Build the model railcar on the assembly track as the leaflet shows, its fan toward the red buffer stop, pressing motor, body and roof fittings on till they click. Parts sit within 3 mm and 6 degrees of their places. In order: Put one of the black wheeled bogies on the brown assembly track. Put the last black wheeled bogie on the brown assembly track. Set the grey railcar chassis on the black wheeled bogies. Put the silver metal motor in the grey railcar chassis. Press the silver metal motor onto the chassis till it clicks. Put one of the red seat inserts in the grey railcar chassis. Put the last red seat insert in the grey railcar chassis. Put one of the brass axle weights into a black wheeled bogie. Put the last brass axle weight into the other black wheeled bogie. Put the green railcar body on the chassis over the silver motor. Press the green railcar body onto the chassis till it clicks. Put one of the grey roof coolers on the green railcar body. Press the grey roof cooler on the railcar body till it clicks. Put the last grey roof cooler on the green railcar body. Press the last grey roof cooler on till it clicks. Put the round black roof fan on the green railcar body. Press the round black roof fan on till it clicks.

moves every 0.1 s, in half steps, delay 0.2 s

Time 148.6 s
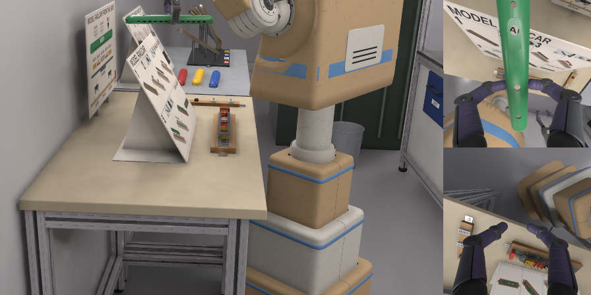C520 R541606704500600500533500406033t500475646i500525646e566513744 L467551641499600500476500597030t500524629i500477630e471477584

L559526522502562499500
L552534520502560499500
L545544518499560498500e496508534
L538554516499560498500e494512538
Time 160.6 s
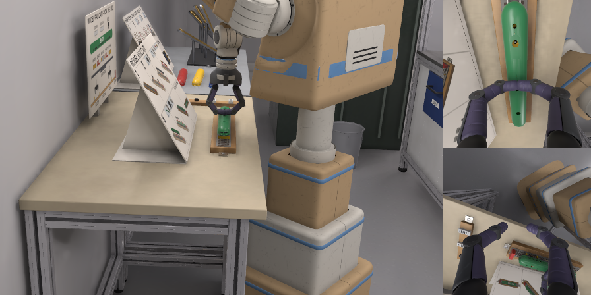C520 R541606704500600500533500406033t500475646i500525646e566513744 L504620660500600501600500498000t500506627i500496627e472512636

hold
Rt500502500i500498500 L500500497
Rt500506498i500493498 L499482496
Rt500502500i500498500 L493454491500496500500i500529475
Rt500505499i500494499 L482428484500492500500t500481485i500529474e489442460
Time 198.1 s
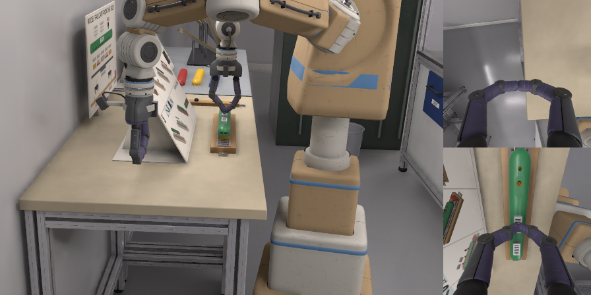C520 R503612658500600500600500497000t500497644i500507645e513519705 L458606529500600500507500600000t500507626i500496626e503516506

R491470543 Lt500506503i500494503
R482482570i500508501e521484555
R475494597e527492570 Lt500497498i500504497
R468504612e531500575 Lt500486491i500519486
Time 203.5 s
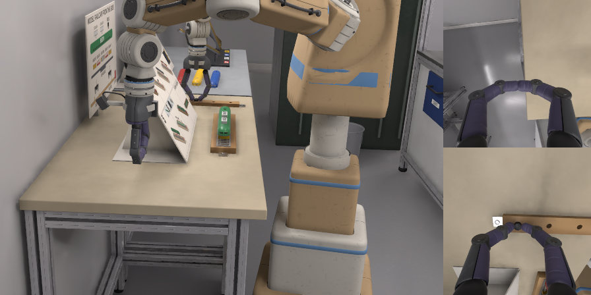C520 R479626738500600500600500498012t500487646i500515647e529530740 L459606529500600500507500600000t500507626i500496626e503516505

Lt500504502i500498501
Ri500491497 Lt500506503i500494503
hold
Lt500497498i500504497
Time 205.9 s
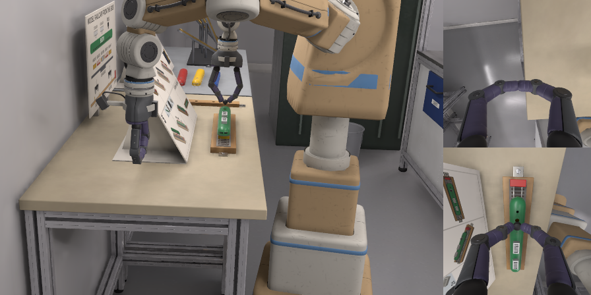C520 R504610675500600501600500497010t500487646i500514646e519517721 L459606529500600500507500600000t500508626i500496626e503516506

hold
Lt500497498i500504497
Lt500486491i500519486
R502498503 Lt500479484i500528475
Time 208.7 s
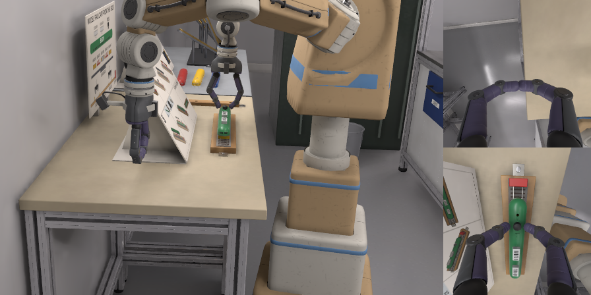C520 R504614676500600500600500497025t500479646i500520647e518520721 L459606529500600500507500600000t500508625i500496626e503516506

Lt500492495i500514490
Lt500496497i500509494
Lt500500499i500504498
Lt500504502i500498501
R504496502 Lt500506503i500494503
R504488502
R501480502 Lt500497498i500504497
R501480502 Lt500486491i500519486
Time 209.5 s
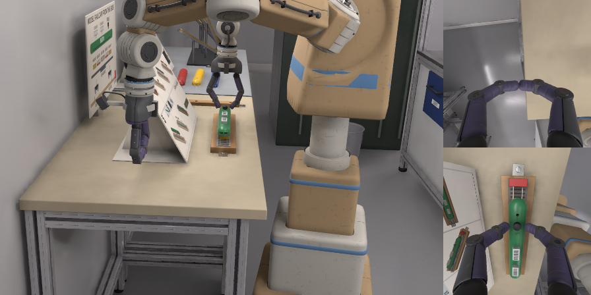C520 R504614676500600500600500497026t500478646i500521647e518520721 L459606529500600500507500600000t500511627i500495627e503516506

R503486500 Lt500479484i500528475
R503492500 Lt500484489i500522481
Lt500488493i500518486
Lt500492495i500514490
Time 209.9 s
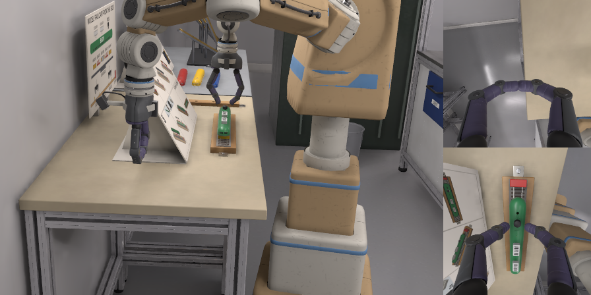C520 R504611676500600500600500497026t500478646i500521647e519518722 L459606529500600500507500600000t500508625i500496626e503516506

Lt500496497i500509494
Rt500505500i500495500 Lt500500499i500504498
Lt500504502i500498501
Rt500505500i500495500 Lt500506503i500494503
Rt500505500i500495500
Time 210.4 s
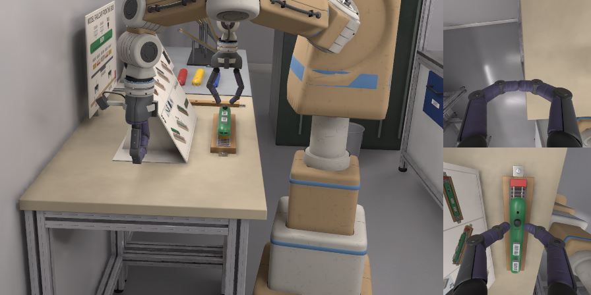C520 R504611676500600500600500497022t500481646i500519647e519518721 L459606529500600500507500600000t500509626i500496626e503516506

Rt500505500i500495500 Lt500497498i500504497
Rt500505500i500495500 Lt500486491i500519486
Rt500505500i500495500 Lt500479484i500528475
Rt500505500i500495500 Lt500484489i500522481
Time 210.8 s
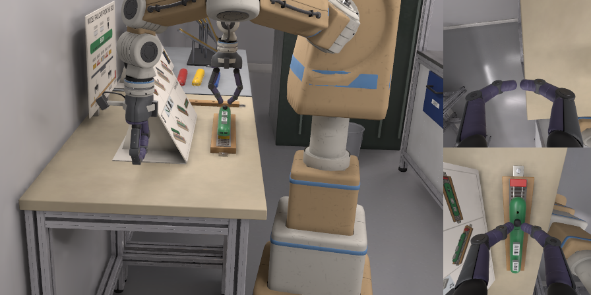C520 R504611676500600500600500497010t500487646i500513647e519518721 L459606529500600500507500600000t500511627i500494627e503516506

Rt500505500i500495500 Lt500489493i500518486
Rt500505500i500495500 Lt500492495i500514490
R504500502t500502499i500497499 Lt500496497i500509494
R504502502t500513494i500481491 Lt500500499i500504498
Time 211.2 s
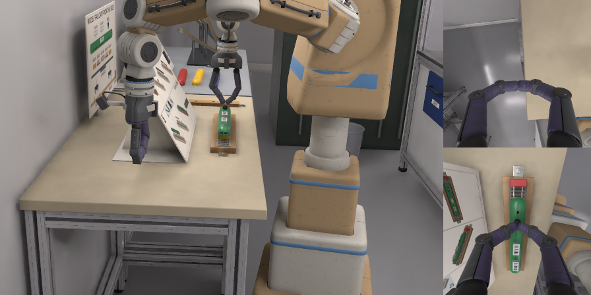C520 R504611676500600500600500497000t500493646i500508647e519518721 L459606529500600500507500600000t500507626i500496626e503516506

R504506502t500514493i500479489 Lt500504502i500498501
R501510502t500507497i500490496 Lt500506503i500494503
R501512502t500503499i500495498
R503512500t500504498i500493497 Lt500497498i500504497
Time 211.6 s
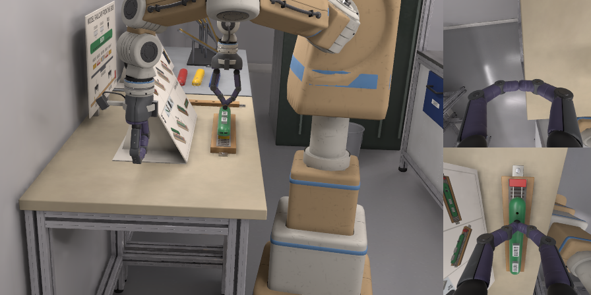C520 R504612676500600500600500497000t500495646i500506646e519518721 L459606529500600500507500600000t500510627i500496627e503516506

R503516500t500519490i500473484 Lt500486491i500519486
R501516502t500530479i500458467 Lt500479484i500528475
Rt500535474i500452459 Lt500484489i500522481
R503516500 Lt500488493i500518486
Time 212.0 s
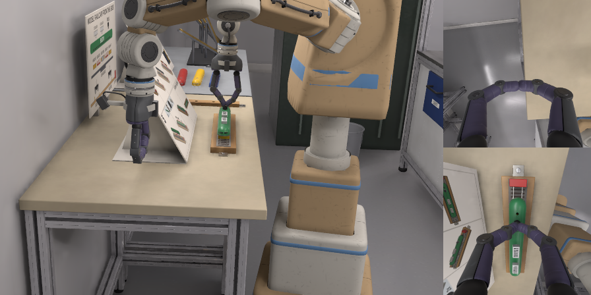C520 R504612676500600500600500497000t500495645i500507646e518519721 L459606529500600500507500600000t500508625i500496626e503516506

Rt500532476 Lt500492495i500514490
Lt500496497i500509494
Lt500500499i500504498
R503512500t500531477i500454462 Lt500504502i500498501
R503500500t500515490i500471481 Lt500506503i500494503
R503480500t500487500i500504498
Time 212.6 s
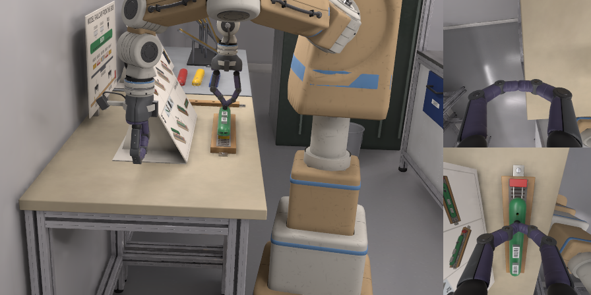C520 R504613676500600500600500497000t500497644i500507645e518519721 L459606529500600500507500600000t500508626i500496626e503516506

R506452501t500473502i500525501 Lt500497498i500504497
R510430503t500472502i500528502e519444505 Lt500486491i500519486
R517430502i500524503e524432499 Lt500479484i500528475
R521440501e524442501 Lt500484489i500522481
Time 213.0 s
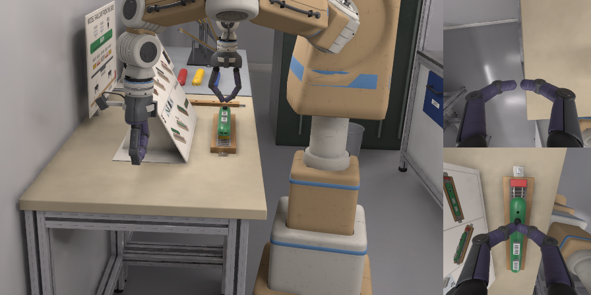C520 R504608676500600500600500497006t500486644i500509644e519516722 L458606529500600500507500600004t500513628i500492628e503516506

R518458501e517466502 Lt500489493i500518486
R511476501e510484503 Lt500492495i500514490
R507490502 Lt500496497i500509494
Lt500500499i500504498
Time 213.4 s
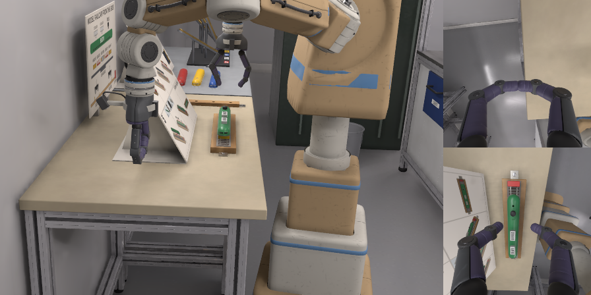C520 R507596676499600500600501497050t500467646i500532647e524505722 L459606529500600500507500600000t500507626i500496626e503516506

Lt500504502i500498501
Lt500506503i500494503
Li500493503
Lt500508502i500489503
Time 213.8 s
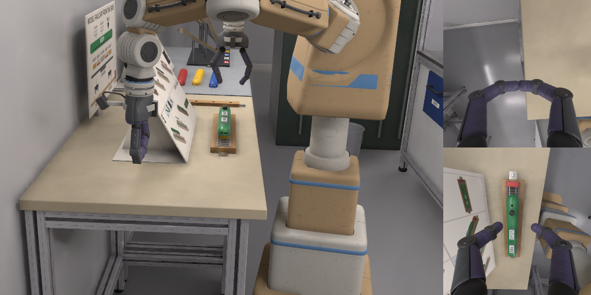C520 R508595676500600500600500497050t500466646i500533647e525504722 L459606529500600500507500600000t500509626i500496626e503516506

Lt500514502i500482503
Lt500517501i500479501
Li500484501
Lt500506500i500492500
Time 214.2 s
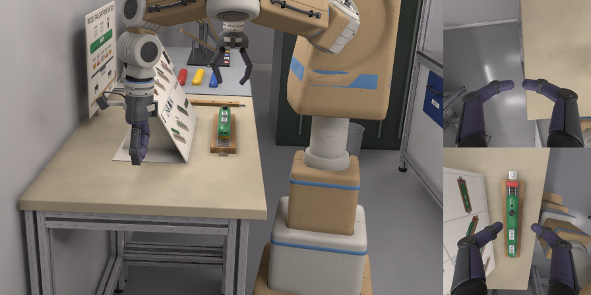C520 R508595676500600500600500497050t500466646i500533647e525504722 L459606529500600500507500600017t500519629i500485630e503516506

Lt500501500
Lt500499500
Li500501500
Lt500499500
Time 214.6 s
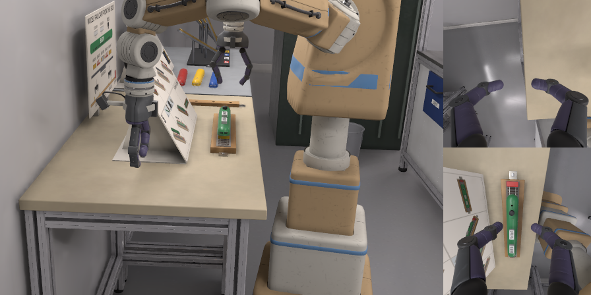C520 R508595676500600500600500497050t500466646i500533647e525504722 L459606529500600500507500600044t500531630i500470631e503516506

Lt500499500
hold
Lt500499500i500501500
hold
hold
L504496499
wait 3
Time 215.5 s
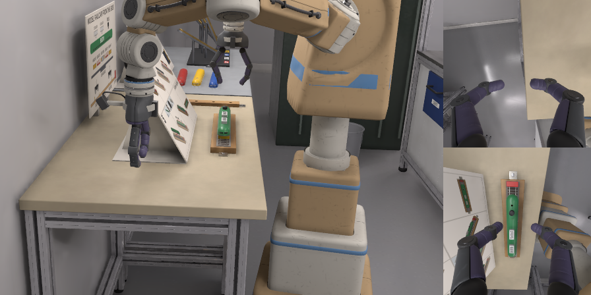C520 R508595676500600500600500497050t500466646i500533647e525504722 L459606529500600500507500600040t500529630i500472631e504516505

L502498503
hold
hold
hold
